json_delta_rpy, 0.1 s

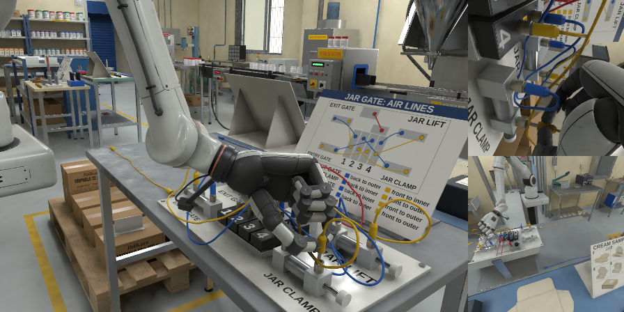R 441 -561 89, -2 -85 -52, 100 -5 4, 0, tips 24 51 155, 27 78 157, 10 64 88, -14 62 78, -31 59 72. Base. Camera -2 -849 390, 63 72 -29, 76 -65 2

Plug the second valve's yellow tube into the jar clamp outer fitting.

{"arm": {"thumb": {"thumb_x": 0.2, "thumb_y": -1.5, "thumb_z": 0.5}, "index": {"index_x": -0.4, "index_y": 1.5, "index_z": 0.7}}}
